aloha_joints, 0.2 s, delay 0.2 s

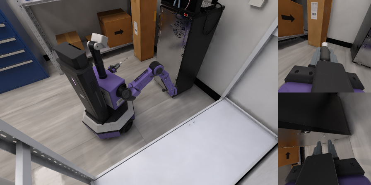R joints 130 17 -26 104 -82 62 75, 580 -406 267, 79 29 -54, -26 -63 -73, 23. L joints 29 84 105 132 -75 73 -82, 487 300 291, 100 0 0, 0 -100 -5, 29. Torso joints 97. Base. Camera -403 -727 1312, 51 41 -76, 60 -80 -3
[0.499, 1.458, 1.837, 2.310, -1.315, 1.272, -1.423, 0.31, 2.269, 0.294, -0.456, 1.823, -1.434, 1.076, 1.302, 0.24, 0.097, 0.000, 0.000, 0.000]

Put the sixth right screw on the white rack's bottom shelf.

[0.499, 1.458, 1.837, 2.310, -1.317, 1.273, -1.422, 0.21, 2.148, 0.276, -0.380, 1.685, -1.366, 1.023, 1.347, 0.24, 0.097, 0.000, 0.000, 0.000]
